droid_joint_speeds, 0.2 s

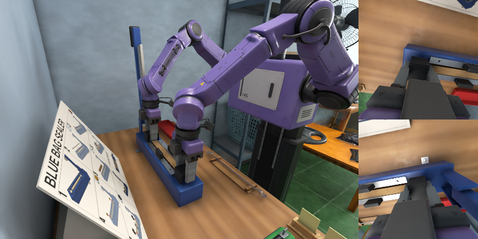R joints 132 8 22 89 -14 -58 45, 549 -155 885, 0 0 -100, 0 -100 0, 41. L joints 134 -5 16 87 4 -55 36, 547 118 882, 0 -1 -100, 0 -100 1, 45. Torso joints 704. Base. Camera 788 493 1231, -46 -81 -37, -87 49 3

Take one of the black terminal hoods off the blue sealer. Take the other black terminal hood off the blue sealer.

[0.00, 0.00, 0.00, 0.00, 0.00, 0.00, 0.00, 0.67, 0.01, -0.01, 0.00, 0.00, 0.00, 0.01, 0.00, 0.91, 0.000, 0.000, 0.000, 0.00]
